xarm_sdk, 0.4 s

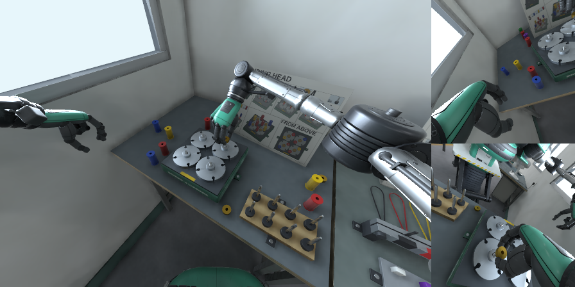R 536 -28 112, 0 0 -100, -76 65 1, 19, tips 16 30 124, 24 64 124, 7 64 124, -10 43 56, -22 42 51. L 467 388 157, 0 0 -100, -97 26 0, 38, tips 15 -20 124, 24 -73 125, 6 -73 126, -10 -40 66, -21 -39 60. Base. Head 1 36. Camera 155 2 469, 71 1 -71, 2 -100 0
right.set_servo_cartesian([536.2, -28.1, 112.5, 179.7, 0.1, -130.7])
right.set_gripper_position(170)
right.move_thumb(15.6, 29.8, 123.7)
right.move_index(23.8, 63.5, 124.3)
right.move_middle(6.7, 64.5, 124.4)
right.move_ring(-10.0, 42.6, 55.6)
right.move_little(-21.9, 41.7, 50.8)
left.set_servo_cartesian([466.8, 388.2, 156.9, 179.8, -0.1, -104.9])
left.set_gripper_position(337)
left.move_thumb(14.9, -20.1, 124.2)
left.move_index(23.5, -73.0, 125.3)
left.move_middle(6.2, -73.3, 125.6)
left.move_ring(-9.5, -40.3, 65.8)
left.move_little(-21.5, -38.9, 59.9)
base.move(0.0, 0.0, 0.0)
head.move(1.0, 36.0)

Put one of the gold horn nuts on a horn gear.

right.set_servo_cartesian([534.5, -27.4, 107.2, 179.7, 0.1, -130.6])
right.set_gripper_position(36)
right.move_thumb(16.6, 47.4, 117.8)
right.move_index(22.2, 54.4, 121.3)
right.move_middle(6.4, 56.2, 121.3)
right.move_ring(-10.2, 42.2, 56.0)
right.move_little(-21.1, 40.8, 51.5)
left.set_servo_cartesian([466.9, 388.2, 157.0, 179.8, -0.1, -104.9])
left.set_gripper_position(339)
left.move_thumb(15.1, -20.0, 124.1)
left.move_middle(6.2, -73.5, 125.6)
left.move_little(-21.1, -39.2, 59.6)
head.move(1.1, 36.0)
